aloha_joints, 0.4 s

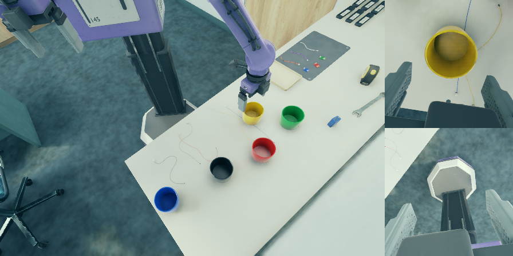R joints 148 19 62 97 111 102 -151, 410 -33 448, 0 0 -100, 0 -100 0, 94. L joints 128 6 -38 113 65 -38 -32, 367 480 108, 0 0 -100, 62 -78 0, 94. Torso joints 817. Camera 837 334 735, -50 -11 -86, 1 99 -13
[2.232, 0.102, -0.669, 1.973, 1.135, -0.658, -0.560, 1.00, 2.580, 0.336, 1.091, 1.688, 1.939, 1.783, -2.632, 1.00, 0.817]

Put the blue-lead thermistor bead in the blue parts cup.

[2.239, 0.098, -0.672, 1.978, 1.130, -0.662, -0.555, 1.00, 2.581, 0.335, 1.091, 1.687, 1.939, 1.785, -2.633, 1.00, 0.816]
